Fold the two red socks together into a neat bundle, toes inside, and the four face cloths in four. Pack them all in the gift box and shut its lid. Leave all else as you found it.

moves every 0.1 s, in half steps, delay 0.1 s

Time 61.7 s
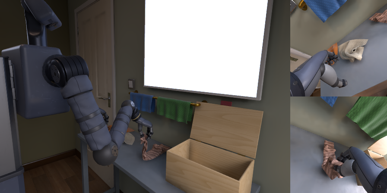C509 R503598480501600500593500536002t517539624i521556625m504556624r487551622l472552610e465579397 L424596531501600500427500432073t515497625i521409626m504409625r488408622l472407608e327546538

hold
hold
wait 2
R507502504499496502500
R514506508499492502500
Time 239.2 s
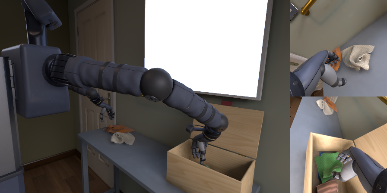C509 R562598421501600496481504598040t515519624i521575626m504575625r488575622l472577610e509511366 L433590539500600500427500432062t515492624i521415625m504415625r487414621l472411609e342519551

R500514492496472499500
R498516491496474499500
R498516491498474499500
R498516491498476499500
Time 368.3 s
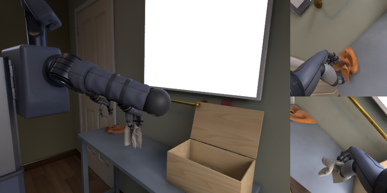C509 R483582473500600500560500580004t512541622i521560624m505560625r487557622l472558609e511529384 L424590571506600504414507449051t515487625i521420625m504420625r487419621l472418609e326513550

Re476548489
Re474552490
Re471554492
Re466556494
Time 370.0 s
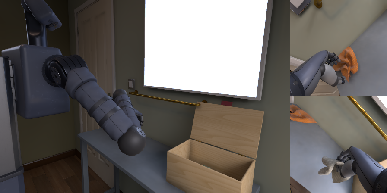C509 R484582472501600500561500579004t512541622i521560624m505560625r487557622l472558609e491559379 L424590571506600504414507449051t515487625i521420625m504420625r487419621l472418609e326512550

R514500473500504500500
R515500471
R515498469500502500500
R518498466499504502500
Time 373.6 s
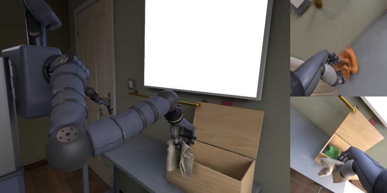C509 R535574403500600500570500572004t511541622i521560624m505560625r487557622l472558609e462543332 L424590571506600504414507449051t515487625i521420625m504420625r487419621l472418609e326512550

R522506519
R521508521
R521508521
R520508518
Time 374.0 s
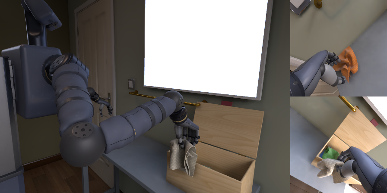C509 R540576408500600500570500572004t511541622i521560624m505560625r487557622l472558609e468542334 L424590571506600504414507449051t515487625i521420625m504420625r487419621l472418609e326512550

R518510516
R516510515
R516510515
R517512513
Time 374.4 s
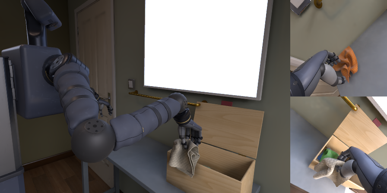C509 R544578411500600500570500572004t511541622i521560624m505560625r487557622l472558609e473540337 L424590571506600504414507449051t515487625i521420625m504420625r487419621l472418609e326512550

R515514513
R513514512
R511514512
R511514512e513492504
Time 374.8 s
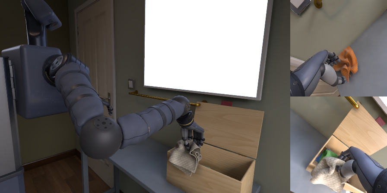C509 R548581414500600500570500572004t511541622i521560624m505560625r487557622l472558609e477540339 L424590571506600504414507449051t515487625i521420625m504420625r487419621l472418609e326512550

R511514512
R510514509
R508512507
R507512506
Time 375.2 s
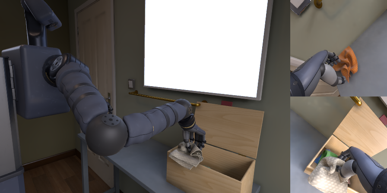C509 R550584416500600500570500572004t511541622i521560624m505560625r487557622l472558609e480538340 L424590571506600504414507449051t515487625i521420625m504420625r487419621l472418609e326513550

R505508506
hold
hold
hold
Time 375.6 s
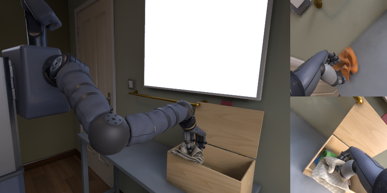C509 R551586417500600500570500572004t511541622i521560624m505560625r487557622l472558609e481538341 L424590571506600504414507449051t515487625i521420625m504420625r487419621l472418609e326513550

hold
hold
R501506502
R505512506
R508514507
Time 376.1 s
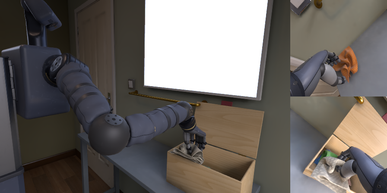C509 R551587418500600500570500572004t511541622i521560624m505560625r487557622l472558609e481538341 L424590571506600504414507449051t515487625i521420625m504420625r487419621l472418609e326513550

R508516507
R510518509
R512518510
R512520510
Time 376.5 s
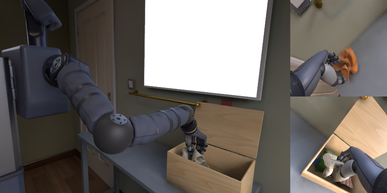C509 R553590420500600500570500572004t511541622i521560624m505560625r487557622l472558609e483539343 L424590571506600504414507449051t515487625i521420625m504420625r487419621l472418609e326513550

R511522512
R513524512
R514524515
R514522515
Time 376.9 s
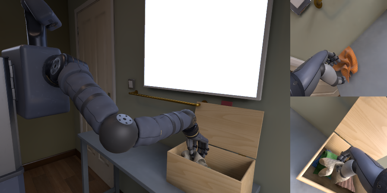C509 R556596422500600500570500572004t511541622i521560624m505560625r487557622l472558609e485540346 L424590571506600504414507449051t515487625i521420625m504420625r487419621l472418609e326513550

R513524512
R513524512
R514522515
R514520515
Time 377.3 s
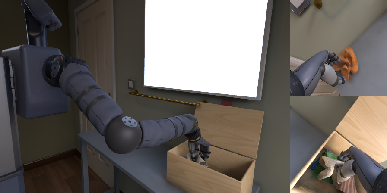C509 R559601425500600500570500572004t511541622i521560624m505560625r487557622l472558609e488542350 L424590571506600504414507449051t515487625i521420625m504420625r487419621l472418609e326513550

R515520513
R515518513501500498500
R515516513503500497500
R513514512
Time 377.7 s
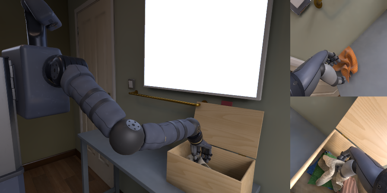C509 R563606429501600501570499572004t511541622i521560624m505560625r487557622l472558609e489547356 L424590571506600504414507449051t515487625i521420625m504420625r487419621l472418609e326513550

R511512512
R510510509503500497500
R508508507
R505504504
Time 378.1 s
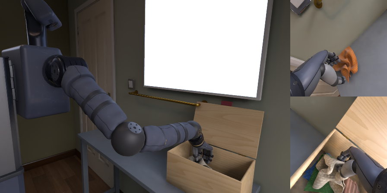C509 R565608431502600502570497572004t511541622i521560624m505560625r487557622l472558609e490549359 L424590571506600504414507449051t515487625i521420625m504420625r487419621l472418609e326513550

hold
hold
R498492499
R498482499
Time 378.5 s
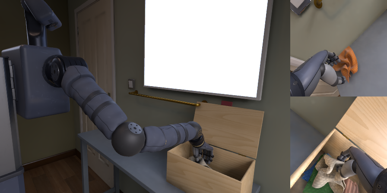C509 R566608431502600502570497572004t511541622i521560624m505560625r487557622l472558609e490549360 L424590571506600504414507449051t515487625i521420625m504420625r487419621l472418609e326513550

R498476499
R496476499499502502500
R497474497
R497470497498500501500
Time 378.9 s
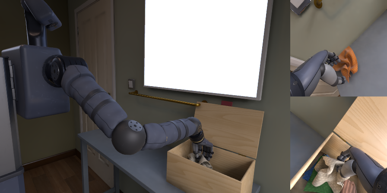C509 R565603431502600502570497571004t511541622i521560624m505560625r487557622l472558609e490547358 L424590571506600504414507449051t515487625i521420625m504420625r487419621l472418609e326513550

R495468496
R495468494
R495464494
R492462493
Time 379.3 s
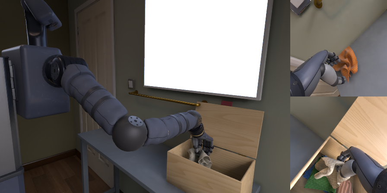C509 R564596430502600501570498571004t511541622i521560624m505560625r487557622l472558609e491543355 L424590571506600504414507449051t515487625i521420625m504420625r487419621l472418609e326513550

R492460493499500502500
R490460491
R490460491
R488460490
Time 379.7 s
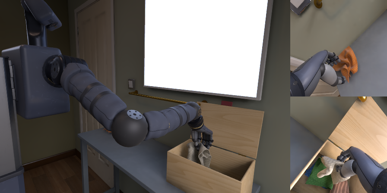C509 R562587428501600501570499571004t511541622i521560624m505560625r487557622l472558609e491538352 L424590571506600504414507449051t515487625i521420625m504420625r487419621l472418609e326513550

R487460488498500501500
R485462487
R484462485499500502500
R480460482499500502500
